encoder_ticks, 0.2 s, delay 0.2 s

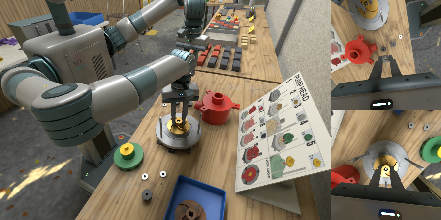R joints 103 16 -96 99 -78 86 -42, 567 -1 97, 0 0 -100, -84 -55 0, 29. L joints 126 43 -109 113 116 -86 154, 521 219 201, 0 0 -100, -100 2 0, 24. Torso joints 630. Base. Camera 753 -444 586, -36 65 -67, 88 47 -2
3221,2233,950,3170,1159,3022,1570,29,3479,2539,803,3338,3364,1070,3795,24,630,0,0,2048

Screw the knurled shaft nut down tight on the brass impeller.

3204,2232,931,3175,1141,3000,1573,0,3479,2539,802,3336,3364,1069,3793,0,630,0,0,2048
